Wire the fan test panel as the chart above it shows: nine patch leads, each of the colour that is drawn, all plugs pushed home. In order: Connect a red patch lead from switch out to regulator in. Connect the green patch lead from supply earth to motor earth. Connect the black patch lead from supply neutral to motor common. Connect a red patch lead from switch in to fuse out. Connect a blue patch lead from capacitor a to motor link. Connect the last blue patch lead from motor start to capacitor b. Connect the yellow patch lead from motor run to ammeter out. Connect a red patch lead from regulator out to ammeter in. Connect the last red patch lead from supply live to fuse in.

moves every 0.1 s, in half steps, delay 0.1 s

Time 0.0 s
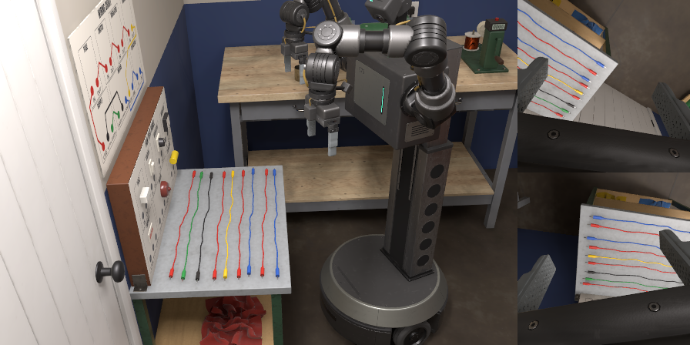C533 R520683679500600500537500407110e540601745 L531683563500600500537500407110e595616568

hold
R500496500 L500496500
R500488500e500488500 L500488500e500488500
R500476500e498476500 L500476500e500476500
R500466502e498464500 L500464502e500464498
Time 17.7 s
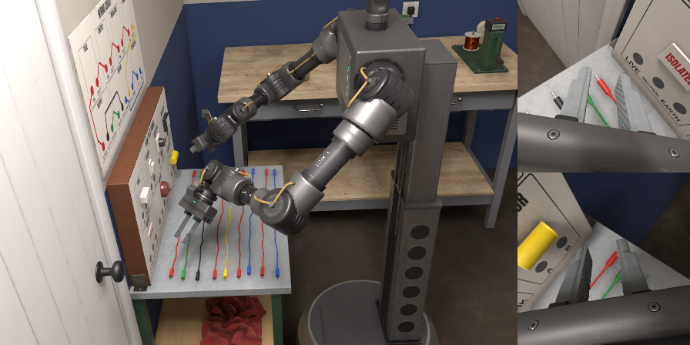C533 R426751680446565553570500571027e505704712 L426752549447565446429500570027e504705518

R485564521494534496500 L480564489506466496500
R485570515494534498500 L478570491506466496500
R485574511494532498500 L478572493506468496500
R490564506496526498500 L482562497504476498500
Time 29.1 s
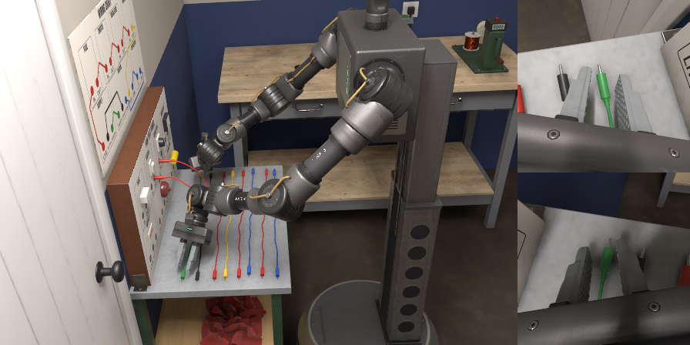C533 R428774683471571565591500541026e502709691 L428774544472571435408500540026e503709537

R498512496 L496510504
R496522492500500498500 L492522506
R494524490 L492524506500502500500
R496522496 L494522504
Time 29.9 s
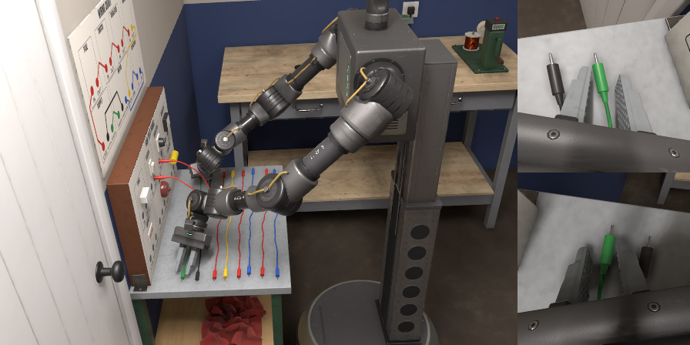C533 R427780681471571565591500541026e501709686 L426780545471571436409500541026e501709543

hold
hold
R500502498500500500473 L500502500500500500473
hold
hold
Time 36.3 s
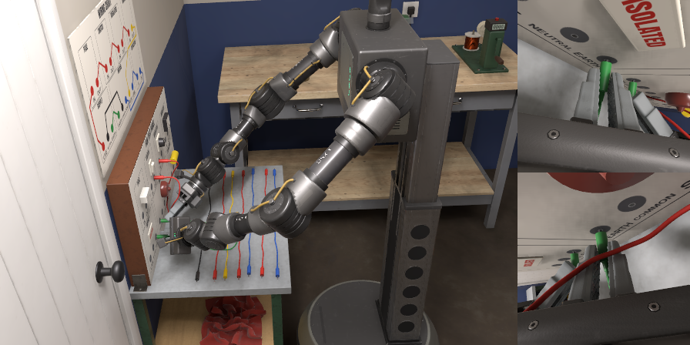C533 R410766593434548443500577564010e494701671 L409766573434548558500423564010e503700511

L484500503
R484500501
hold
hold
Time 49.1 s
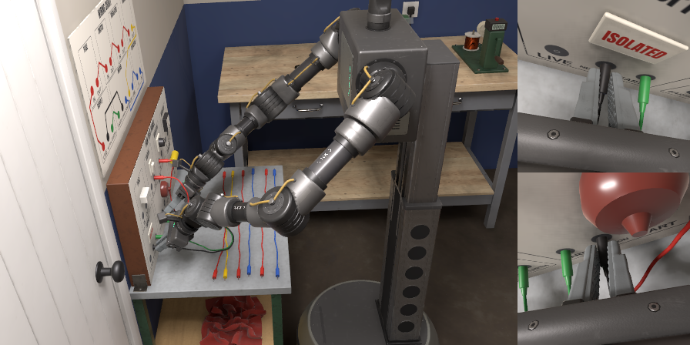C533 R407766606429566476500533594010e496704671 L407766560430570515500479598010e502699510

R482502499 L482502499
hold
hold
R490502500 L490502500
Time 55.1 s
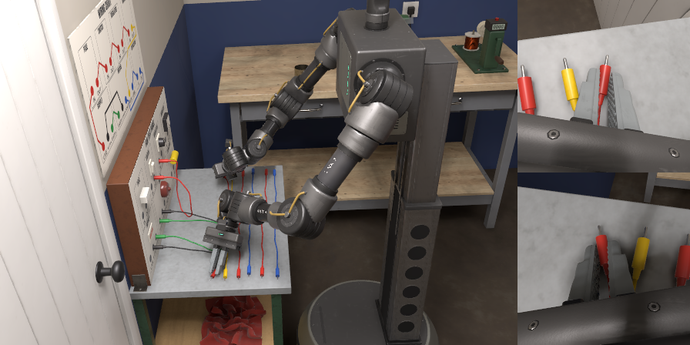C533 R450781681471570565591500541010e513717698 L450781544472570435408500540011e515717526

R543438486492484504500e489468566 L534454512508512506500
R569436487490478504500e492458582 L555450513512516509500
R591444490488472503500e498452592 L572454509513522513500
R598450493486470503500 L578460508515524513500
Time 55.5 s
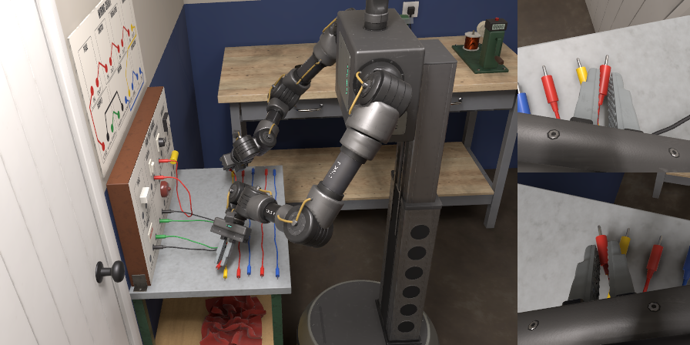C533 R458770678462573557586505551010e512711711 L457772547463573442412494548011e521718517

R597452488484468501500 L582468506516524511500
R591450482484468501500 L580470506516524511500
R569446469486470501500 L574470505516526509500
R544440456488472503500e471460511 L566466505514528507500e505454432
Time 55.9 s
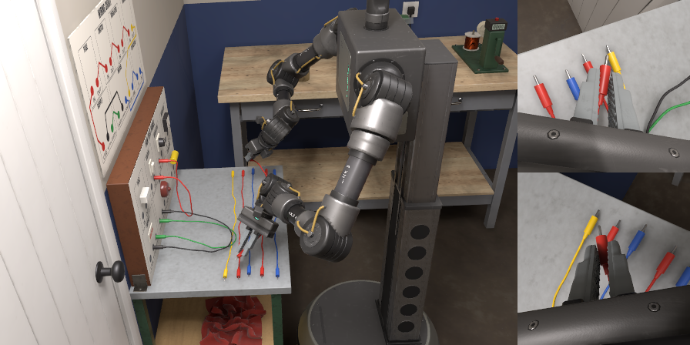C533 R478759675449577538572514568010e511699728 L473765549447574458423480561011e529714500

R507438440490476506500e463474484 L550460506510528502500e503456444
R477440425492480510500 L530452505506530500500e506462454
R456446412489480512500 L504446508502530500500
R446452405487478513500 L480442509498528502500
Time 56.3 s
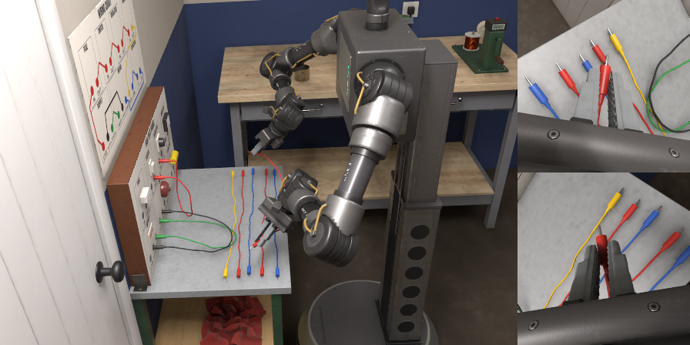C533 R481747663440577523558523578010e504693726 L484756550438575476438473574011e530705488

R440456403485478513500 L453440512500528506500
R438460401483478515500 L435440513504530510500
R438464401481476515500e478500457 L421444514509528514500
R436466401481476513500e488510459 L417450514515524517500e479454473
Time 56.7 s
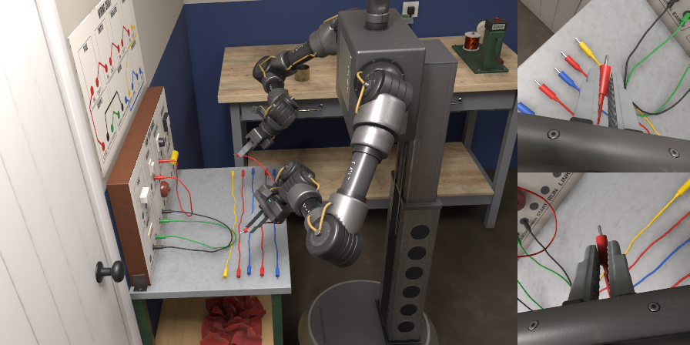C533 R469737643431572505543535583010e498693716 L476744552432573490456470585011e531700483

R436468401481476513500 L413452514517522517500e483454475
R436470401479478513500 L411456512519522515500e491462478
R440470407479480511500 L415460512519520515500e489468485
R442474415482480509500 L423466513520518511500e484474489
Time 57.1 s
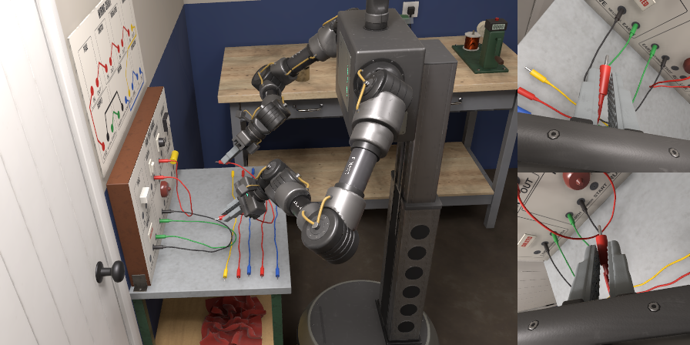C533 R456731622426565484525549583010e499701706 L458734555424564510475457587011e528692478

R438476419481482511500e594600406 L421470514520518509500e482480497
R430478417482482509500e569566395 L415472514522518507500e478482503
R424482416482482509500 L411480516524518505500e473488511
R421496422482482505500 L411492520522518501500e467494519
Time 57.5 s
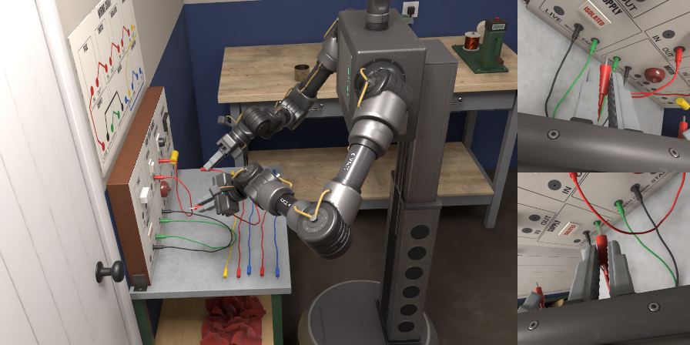C533 R443725604425557466511561578010e517722686 L441727558422556529490444582011e524687477

R421506436484484503500 L415504522520516499500e461500528
R422516456488488501500 L425514523516514495500
R429518477492492502500 L435516519512510495500
R437514487 L445512512508506496500e470512535
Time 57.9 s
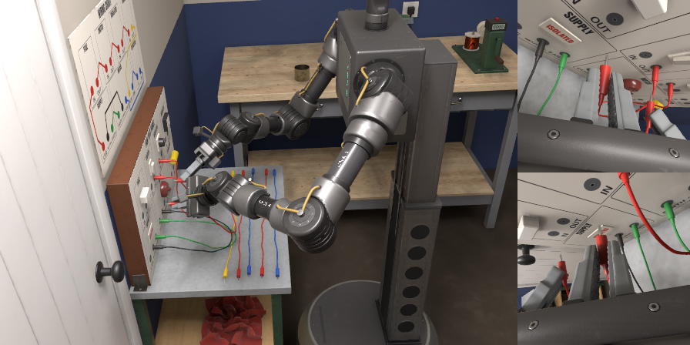C533 R426726590428551453502569572010e516721671 L423727562427551545499432574011e516687482

R452508494498498500500 L462506506e481512525
R468502497 L476502501
R482500501 L484500499
R490498502 L488498499
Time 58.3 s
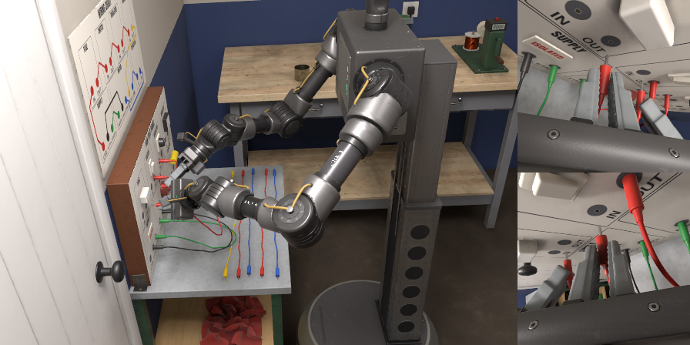C533 R415729588429550450500571571010e510716667 L414729564429550549500430571011e511689488

R494500502 L494500502
hold
hold
hold
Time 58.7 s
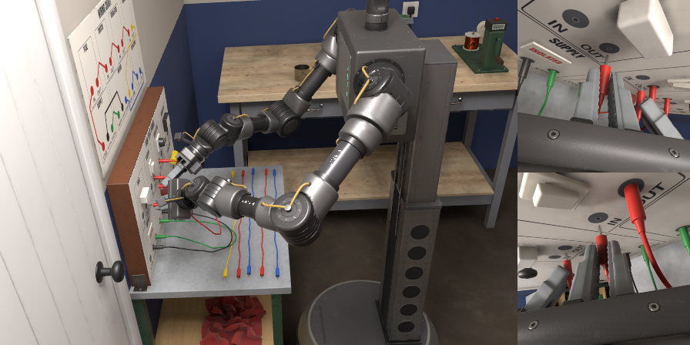C533 R413729588429550450500571571010e509716667 L412729564429550549500430571011e510689489

hold
hold
hold
R500498502
hold
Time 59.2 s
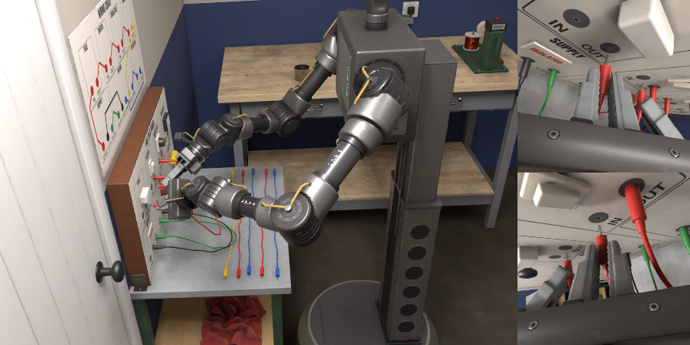C533 R413728588429550450500571571010e509716667 L412729564429550549500430571011e510689489

L500498500
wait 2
R498502500 L498500500
R492502500 L492498502
R488502497 L488498501
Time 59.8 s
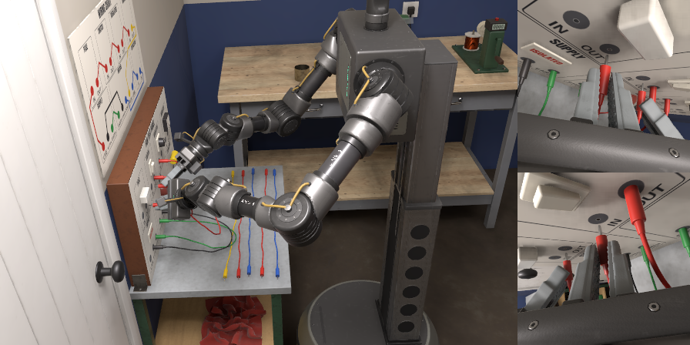C533 R413729588429550450500571571010e508715667 L412729564429550549500430571011e510688489

R486500499 L486498501
R486500501 L486498501
R484498501 L484498501
R482498501500498500500 L480498499
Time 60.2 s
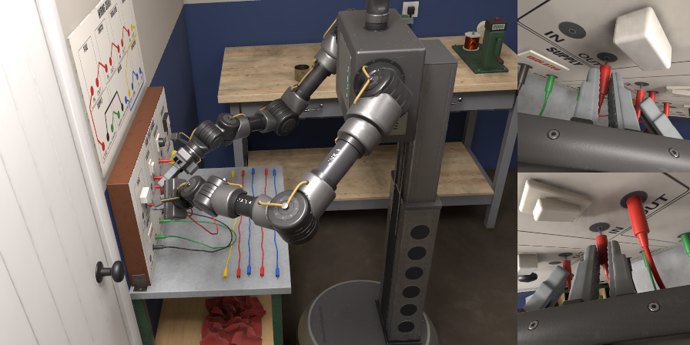C533 R410729588430550450500571571010e507714666 L410729564429550549500430571011e508688490

R476498501 L476496497
R476498501500500500500 L476498499
R478500501 L476498499
R476502499 L476500501
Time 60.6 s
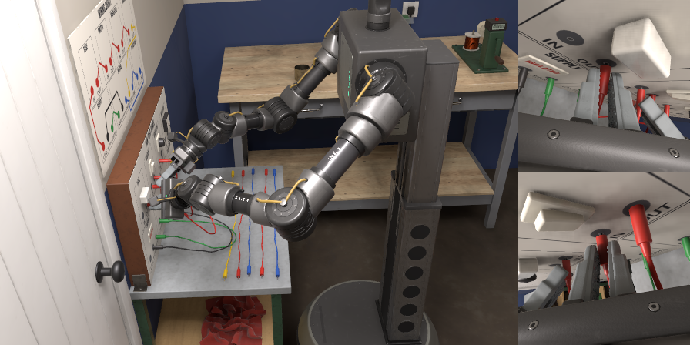C533 R409729588431552449500570572010e504712666 L408728564430551550500430572011e506687492

R476502499 L474500503
hold
R484502499498502502500 L482500503
hold
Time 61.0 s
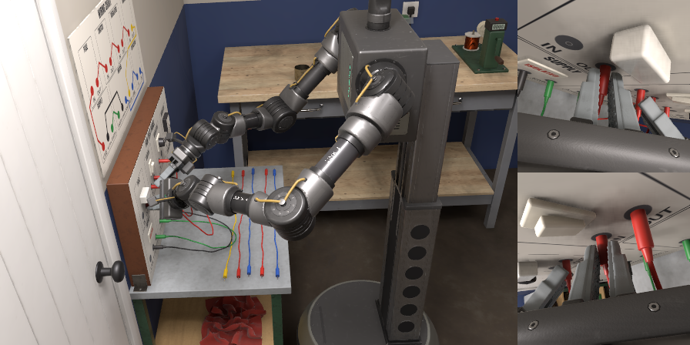C533 R408729588431551449500570571010e504711665 L407729564430551550500430572011e506687493

hold
hold
hold
hold
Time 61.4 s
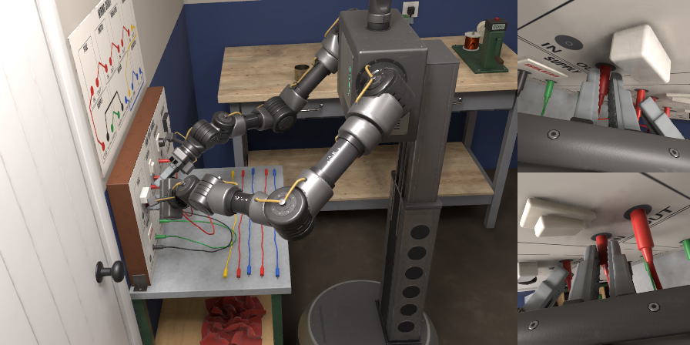C533 R408729588431551449500570571010e504711665 L407729564430551549500430572011e506687493

R492502500 L490500504
R498502500498502502516 L498500502502498502516
R500502500 L500500502
R500502500 L500500502
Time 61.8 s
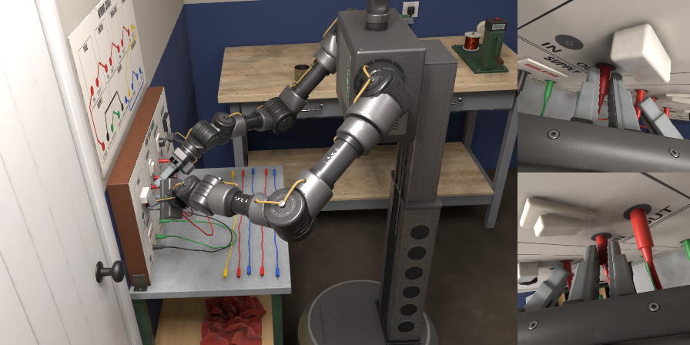C533 R408729588430551449500571571016e504712665 L407729564429551549500430571011e506688492

hold
R504498502 L504498498
R517490513500502500500e516514507 L514492491496496500500
R535480530502504500500e529526519 L529484481490492500500
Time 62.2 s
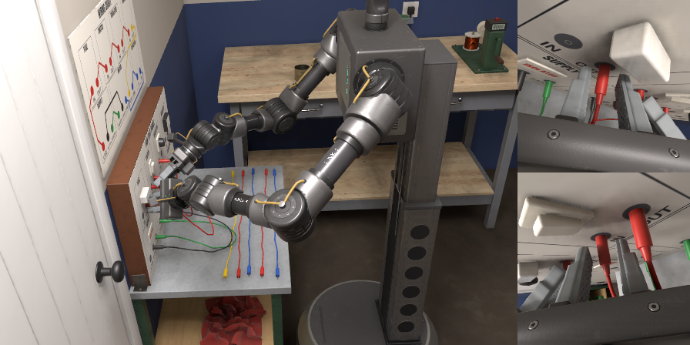C533 R408729588430550450500571571026e505712666 L407728564429550549499430571027e507688492

R554472549502510500500 L547480474484488499500
R567470563504514500500 L559482471482482499500
R575476575506518500500 L563492471482478499500
R572484581508522500500 L563504473482474499500
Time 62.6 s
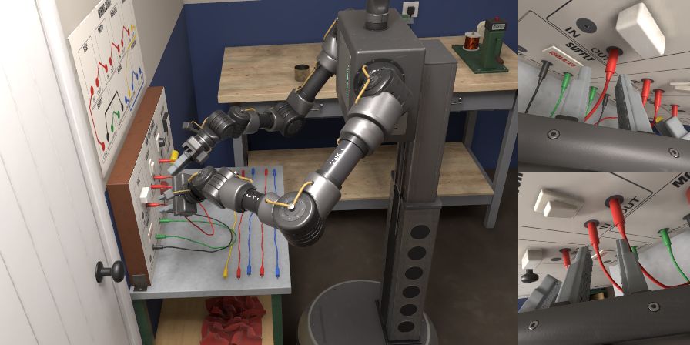C533 R420723599426551457506569572026e512719672 L418725558424555535491438578027e511686486

R570494585510524500500 L561518479482472497500
R564498585512524499500 L557526485484474497500
R555504573512520499500 L546528492488478497500
R541506556510516498500e448444580 L534524496490482498500
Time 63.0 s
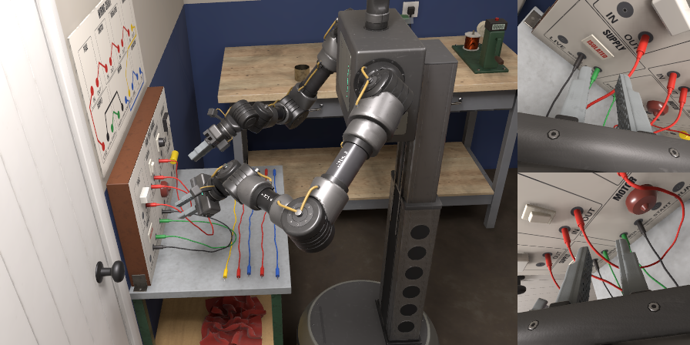C533 R434721617420554473518564575026e517721691 L430729554421559514475448582027e516688483

R536508548508514498500 L530524495492484498500
R536510546508514496500 L528524495492484498500
R536514554510516496500e395358555 L532526495492484498500
R537518562512518495500e410362540 L536528496490484496500
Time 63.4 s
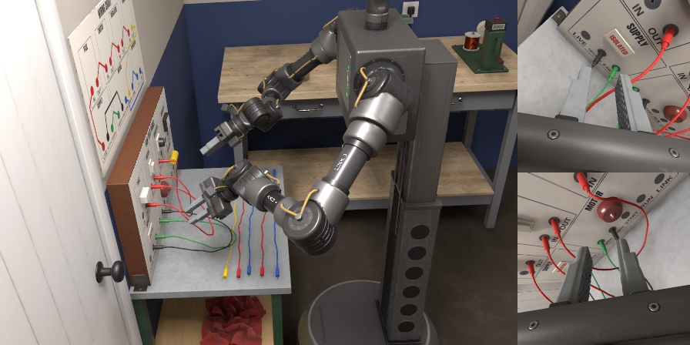C533 R443723626419556484526559576026e502705706 L437733553421561501465453581027e517692485

R539520568514520495500e445396527 L538528496490482496500
R551528576516522491500e471434519 L548534494488480493500
R558536589519526489500e487460517 L560540493486476491500
R560546591519528487500 L570544491485476487500
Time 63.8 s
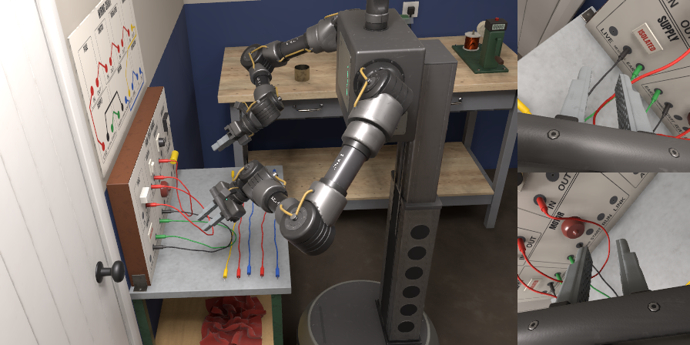C533 R452729642420560502540550577026e488680713 L446740552425564485452461579027e516694488

R556550591519528485500 L571542489485476487500
R554558591519528483500 L573546489487476483500e521546529
R554562589519528481500 L571544489487476481500e523544531
R550566582517528481500 L568548491487476481500e525546533
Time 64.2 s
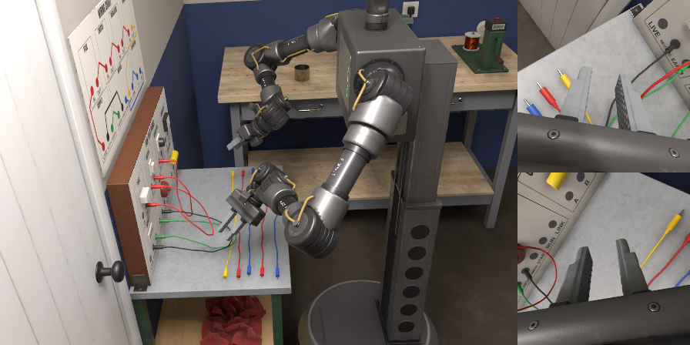C533 R463740660430566525559535573026e491681718 L461750550436569466435475572027e519703494

R548570580517528479500 L560552491487476483500
R545576576517528479500 L550556492487476485500
R541580570515528481500e546554508 L540558494487474485500
R533584556515526483500e542556494 L530558495489474487500
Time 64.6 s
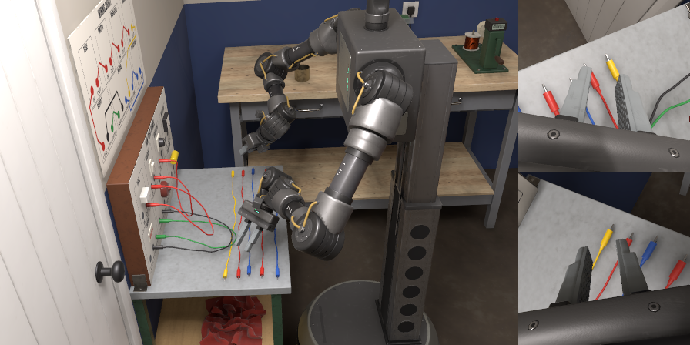C533 R473755677448572546577516562026e500691722 L473761548452572450421490561027e524711501

R528586543515524483500e543562482 L520558497490476490500
R519572527513520487500 L510546498492482492500
R509552512508514492500 L506534498496488494500
R504528504504508496500 L504518498498494498500
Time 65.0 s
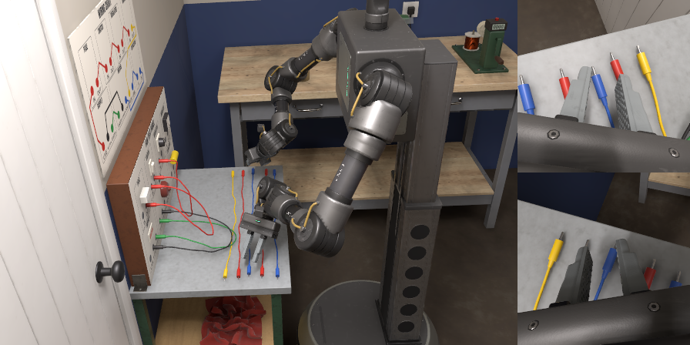C533 R478771685464571560587502549026e509704720 L477772547466571438412500548027e525718510

L502506500
R500500500
hold
hold
R500500500
